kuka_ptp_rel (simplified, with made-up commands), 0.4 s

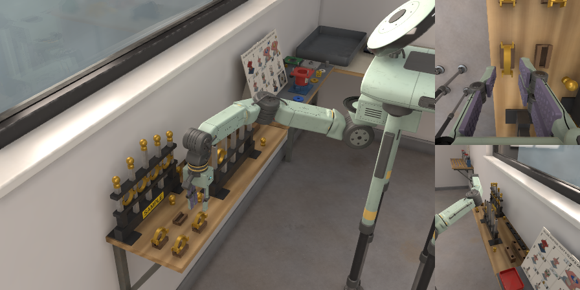R joints -23 106 -93 61 -75 94 -6, 603 521 108, 0 0 -100, 100 0 0, 33. Torso joints 583. Base. Camera 5 1522 1096, 39 -74 -55, -88 -47 0

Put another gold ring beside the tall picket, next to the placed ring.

PTP_REL {A1 0.73, A2 -1.86, A3 -0.98, A4 1.94, A5 -1.11, A6 -2.20, A7 0.84}
